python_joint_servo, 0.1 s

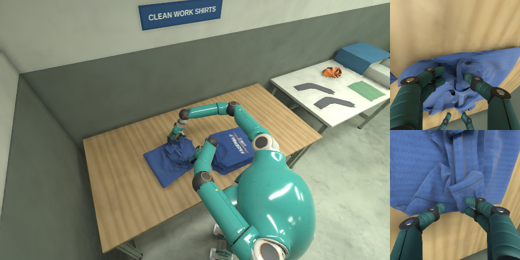R joints 62 72 -56 83 93 -62 -33, 557 -347 75, 25 26 -93, 53 77 36, 35, tips 0 -27 146, 12 26 146, -12 25 147. L joints 108 -15 -92 58 -107 78 151, 394 -243 62, 42 7 -90, 55 77 32, 35, tips 0 27 146, 12 -26 147, -12 -26 147. Torso joints 475. Base. Camera 254 358 1099, 14 -63 -76, -96 -27 4
right.servo_j([1.077, 1.255, -0.983, 1.457, 1.626, -1.081, -0.574])
right.gripper.move(0.035)
right.move_thumb(0.000, -0.027, 0.146)
right.move_index(0.012, 0.026, 0.146)
right.move_middle(-0.012, 0.025, 0.147)
left.servo_j([1.880, -0.264, -1.609, 1.004, -1.864, 1.368, 2.631])
left.gripper.move(0.035)
left.move_thumb(0.000, 0.027, 0.146)
left.move_index(0.012, -0.026, 0.147)
left.move_middle(-0.012, -0.026, 0.147)
torso.move(0.475)
base.move(0.000, 0.000, 0.000)

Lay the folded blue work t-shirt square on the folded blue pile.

right.servo_j([1.113, 1.268, -1.002, 1.469, 1.605, -1.152, -0.546])
right.gripper.move(0.036)
right.move_thumb(0.000, -0.027, 0.145)
right.move_index(0.012, 0.026, 0.147)
right.move_middle(-0.012, 0.026, 0.146)
left.servo_j([1.883, -0.225, -1.580, 1.070, -1.866, 1.342, 2.670])
left.gripper.move(0.036)
left.move_index(0.012, -0.027, 0.146)
